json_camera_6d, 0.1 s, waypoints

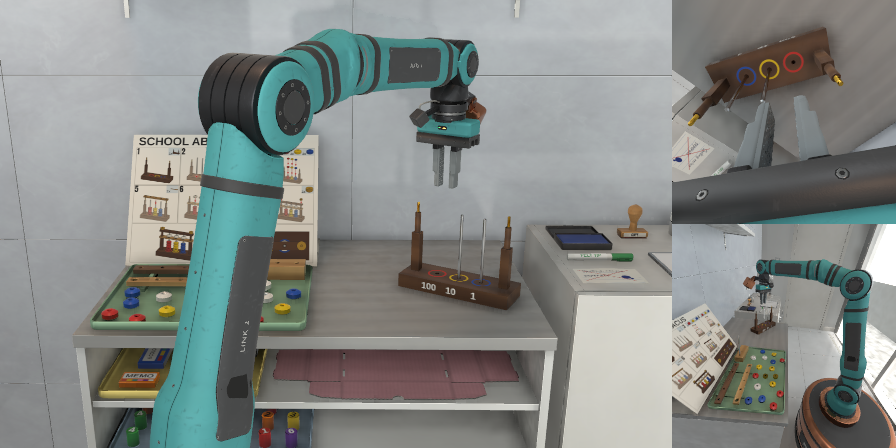R 213 -84 1441, 1 95 31, -82 -17 54, 20. Camera 599, 0 -95 -31
{"arm": {"position": [0.213, -0.084, 1.441], "rotation": [-0.571, 0.260, -0.779, -0.821, -0.175, 0.544], "gripper": 0.020}}

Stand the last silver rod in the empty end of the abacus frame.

{"arm": {"position": [0.101, -0.087, 1.461], "rotation": [-0.617, 0.248, -0.747, -0.787, -0.190, 0.587], "gripper": 0.020}}
